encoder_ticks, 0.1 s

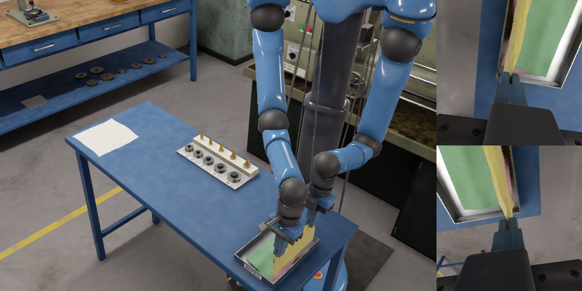R joints -31 39 58 -5 -93 -132, 630 70 131, 9 -3 -100, 31 95 -1, 2. L joints -15 2 114 0 -109 -3, 472 120 131, 9 -2 -100, -30 -95 -1, 2. Torso joints 796. Base. Camera 1485 263 1141, -73 -34 -59, -44 90 3
1701,2494,2709,1990,995,546,2,1878,2070,3340,2043,809,2014,2,796,0,0,2048

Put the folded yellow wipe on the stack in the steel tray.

1706,2481,2704,1991,1012,542,0,1867,2065,3320,2042,829,2025,0,796,0,0,2048
